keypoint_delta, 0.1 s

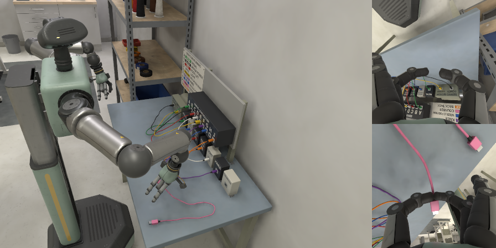R -33 934 780, -26 96 4, -64 -14 -75, 0, tips 0 -10 129, 23 79 145, 0 7 131, -23 78 145. L -444 866 1487, 36 92 -14, 15 9 98, 18, tips 0 19 129, 23 -101 131, 0 -17 130, -23 -96 135. Base. Camera 1020, 4 59 81, 100 -8 0

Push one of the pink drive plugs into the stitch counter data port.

R513501505503499505499499509t500513491i500500500m500479484r500500500 L500500500t500499499i500497497m500500500r500495496 B500500500
